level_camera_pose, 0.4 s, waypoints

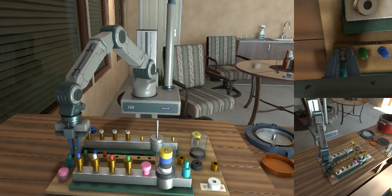R -261 461 687, 0 100 -1, 100 0 -4, 11. Base. Camera 1308, 0 34 94, 100 0 0
R435615422500600499600500496011 B500500500

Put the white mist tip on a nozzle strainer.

R438608424500600499600500496009
